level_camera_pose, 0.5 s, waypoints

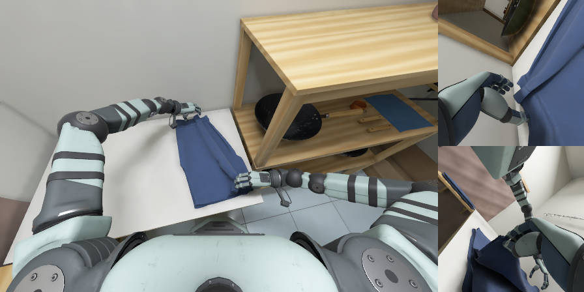R 76 550 171, -75 66 1, -66 -75 -6, 0, tips 14 39 102, 18 50 106, 3 49 105, -11 43 103. L -138 571 550, 10 96 27, -86 22 -46, 62, tips 12 -2 104, 18 -76 105, 3 -76 105, -10 -77 102. Base. Head 0 57. Camera 627, 0 84 54, 100 0 0
R519637293425566501434425494000t500500500i500500500m500500500r500500500 L466643388510596527414522454062t500500500i500500500m500500500r500500500 B500500500 E500500

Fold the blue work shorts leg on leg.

Rt505532477i498472485m501487493r501499500 L465641388535590526429544445062i500499500 E501500
